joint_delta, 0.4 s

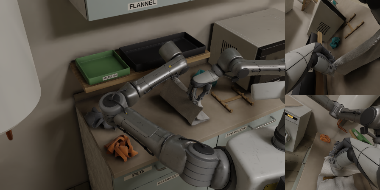R joints 82 47 -60 122 92 -54 7, 522 59 188, 0 13 -99, 7 99 13, 0, tips 19 49 132, 28 61 136, 6 62 135, -11 55 131. L joints 75 51 -54 108 66 -71 4, 714 107 198, 32 20 -92, -48 88 3, 1, tips 17 -44 134, 25 -61 135, 6 -62 136, -11 -55 132. Torso joints 661. Base. Camera -419 521 996, 78 -18 -61, -23 -97 -1

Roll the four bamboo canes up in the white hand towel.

R508514516499528489490500t504531482i493477489m499487494r500500500 L522488502487515483502499t501484494i498510496m500506497r500500500 B500500500
